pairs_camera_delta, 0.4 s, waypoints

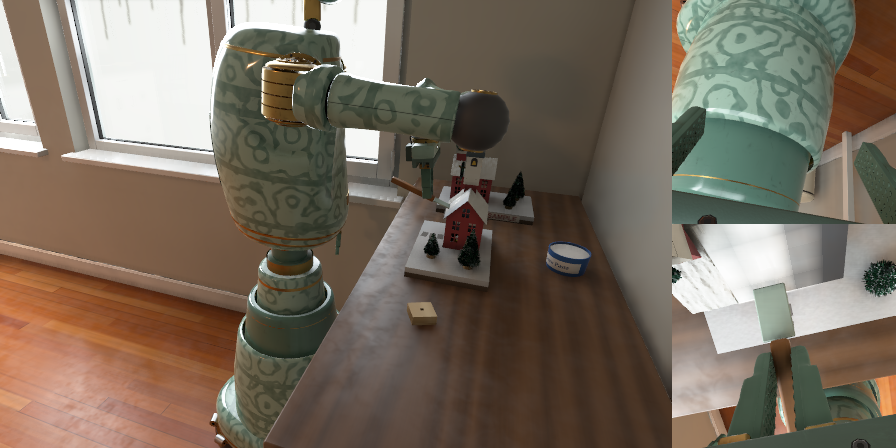R 215 -75 1011, 11 92 38, -34 39 -86, 13. L -56 91 1479, -7 98 -18, 100 6 -7, 110. Base. Camera 1323, 1 -91 -41

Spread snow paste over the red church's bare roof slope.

R: position x=+1 y=+0 z=+4 rotation rx=+0.2 ry=-0.2 rz=+0.4 grip=-12 | L: position x=+0 y=+0 z=+0 rotation rx=+0.0 ry=-0.6 rz=-0.4 | base forward=+1 left=+0 turn_left=+0.0
